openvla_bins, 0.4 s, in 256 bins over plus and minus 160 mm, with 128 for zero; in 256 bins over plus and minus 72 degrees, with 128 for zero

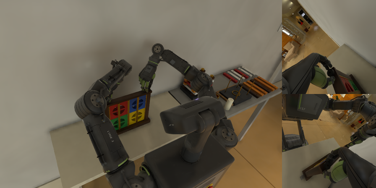R 40 -36 1103, -6 75 66, -54 53 -65, 28, tips 15 25 124, 24 68 125, 6 68 125, -9 40 66, -21 39 59. L -192 39 997, -5 75 66, 91 -25 35, 28, tips 15 -26 124, 24 -68 125, 7 -68 125, -10 -40 66, -21 -39 59. Base. Camera 1736, 5 -75 -66

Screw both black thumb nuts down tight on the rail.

128 128 128 128 130 129 40 128 132 128 128 126 128 128 124 128 128 128 128 128 128 128 128 128 128 128 129 129 52 128 129 128 128 132 128 128 132 128 128 128 128 128 128 128 128 128 128
